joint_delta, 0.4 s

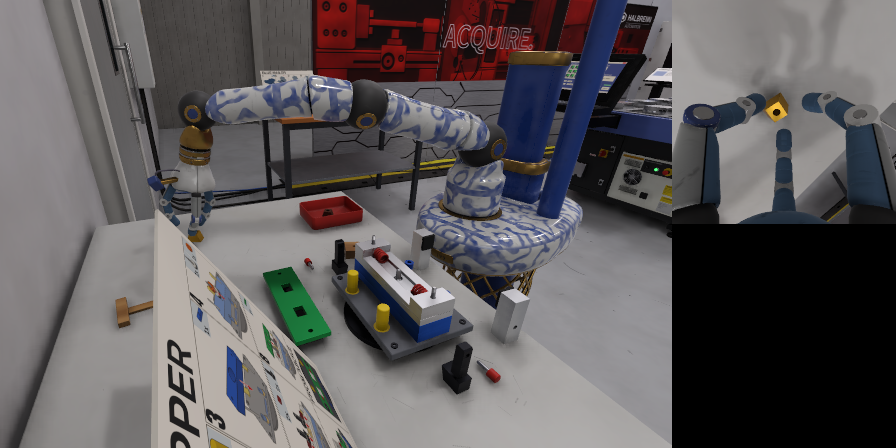R joints 17 68 -39 37 35 69 62, 670 -342 44, 17 -16 -97, -20 -97 12, 42, tips 0 -29 147, 25 14 147, -25 14 147. Torso joints 487. Base. Camera 899 411 394, -60 -67 -44, -75 66 2

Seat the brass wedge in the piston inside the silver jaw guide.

R496507505518502477495499t500500501i500500500m500500500 B500500500
